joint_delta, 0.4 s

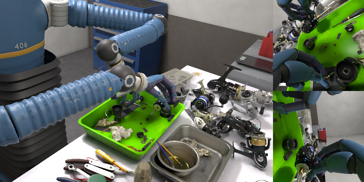R joints 88 27 -81 104 68 -31 -28, 763 169 119, 57 36 -74, -21 93 29, 11, tips 15 29 144, 23 57 143, 6 53 142, -11 50 138. L joints 91 48 -88 134 55 -105 113, 566 166 37, -8 -5 -100, -85 -52 9, 7, tips 13 -31 145, 25 -53 142, 7 -53 143, -9 -35 58. Torso joints 224. Camera 1088 -529 608, -48 72 -51, 80 59 8

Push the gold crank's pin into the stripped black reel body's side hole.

R472508537559291435621489t502525497i498483493m499493496r500496498 L533524584449680510495493t503474497i497512495m499512494r500500500 T501
